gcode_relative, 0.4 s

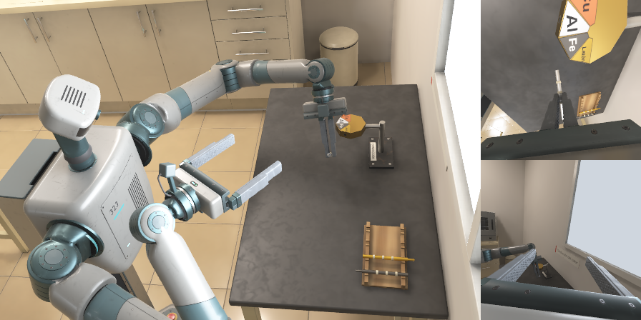R 474 13 530, 53 85 -7, 85 -53 -1, 128. L 570 450 131, 16 -49 -85, 99 10 13, 9. Camera 756 -731 1257, -28 68 -68, 96 25 -15

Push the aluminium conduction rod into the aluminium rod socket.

T1 G91 G1 X0.0 Y0.1 Z0.0
T2 G91 G1 X-46.1 Y88.6 Z-1.7 A11.9 B23.3 C30.2 S0.0
